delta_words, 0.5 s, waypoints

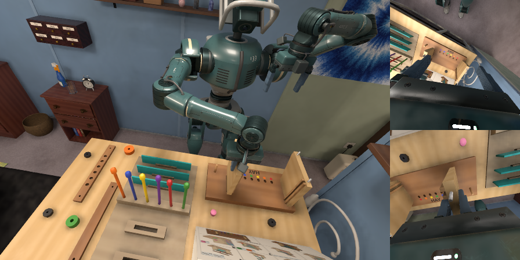R 200 534 374, 2 100 7, -99 1 11, 18. L 339 303 565, 0 100 0, 99 0 13, 110. Base. Camera 719, 6 69 72, 100 -9 0

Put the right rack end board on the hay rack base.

R down 10 away 4 tipnear 3 tipleft 1 close 17 L right 0 B500500500
